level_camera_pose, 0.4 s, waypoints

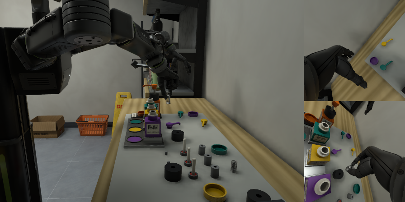R 61 174 794, 12 99 -10, 63 0 78, 5, tips 13 27 104, 13 51 105, 5 38 55, -8 35 48, -18 34 44. L 145 125 1130, 0 100 0, -98 0 19, 81, tips 13 10 103, 18 -89 104, 3 -90 105, -11 -90 102, -24 -88 86. Base. Camera 1217, 0 24 97, 100 0 0
R515543448512599490563500578005t500500500i500500500m500500500r500500500l500500500 L536531533500600500402500519081t500500500i500500500m500500500r500500500l500500500 B500500500

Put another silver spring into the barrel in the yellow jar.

R500540462518598491541500591000t501507498i501493498r500499501l501500501
